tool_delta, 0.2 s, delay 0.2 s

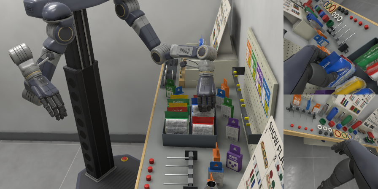R -383 600 1032, 0 100 -1, 75 0 -66, 96, tips 15 -12 123, 21 106 124, 4 106 125, -13 107 122, -28 104 102. L 200 738 1192, 0 100 0, 21 0 98, 9, tips 16 -34 124, 20 -59 125, 4 -58 125, -13 -56 122, -28 -56 110. Base. Camera 1708, -4 48 88, 100 9 0

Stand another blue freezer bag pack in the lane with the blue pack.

R500500500t500500500 L500500423495500500491t500490497i500506498m500502500r500501499l500500500 B500500500
